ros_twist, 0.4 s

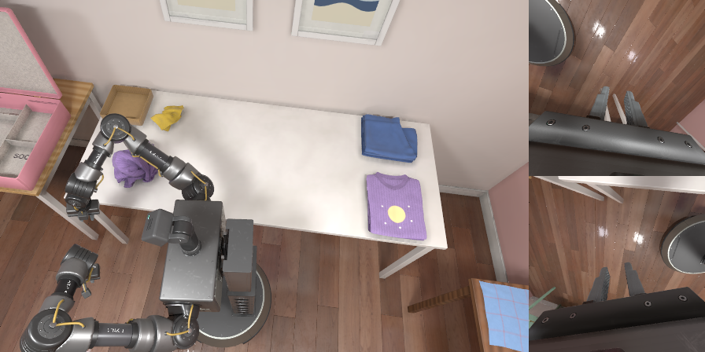R 537 -168 1011, 25 6 -97, -93 -25 -25, 28. L 471 84 1008, 24 6 -97, 94 24 25, 28. Base. Camera -163 337 2344, -2 -48 -88, -100 -2 4

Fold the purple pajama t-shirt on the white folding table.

right_twist: {linear: {x: 0.000, y: 0.000, z: 0.000}, angular: {x: 0.00, y: 0.00, z: 0.00}}
right_gripper: {position: 0.028}
left_twist: {linear: {x: 0.000, y: 0.000, z: 0.000}, angular: {x: 0.00, y: 0.00, z: 0.00}}
left_gripper: {position: 0.028}
cmd_vel: {linear: {x: 0.252, y: 0.000}, angular: {z: 0.007}}
